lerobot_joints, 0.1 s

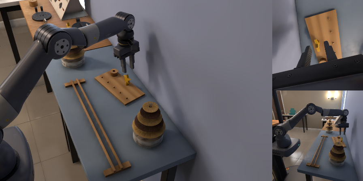R joints -22 63 30 -6 87 -84, 668 224 1007, 5 -9 -99, -96 -28 -2, 35. Torso joints 527. Base. Camera 240 -704 1745, 35 68 -65, 90 -43 3
{"j1.pos": -22.2, "j2.pos": 62.8, "j3.pos": 29.9, "j4.pos": -5.8, "j5.pos": 86.8, "j6.pos": -83.9, "grip.pos": 32, "t1.pos": 527.4, "forward.pos": 0.0, "left.pos": 0.0, "turn_left.pos": 0.0}

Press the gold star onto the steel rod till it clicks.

{"j1.pos": -21.8, "j2.pos": 66.3, "j3.pos": 26.2, "j4.pos": -0.7, "j5.pos": 87.0, "j6.pos": -82.5, "grip.pos": 32, "t1.pos": 527.4, "forward.pos": 0.0, "left.pos": 0.2, "turn_left.pos": 0.0}
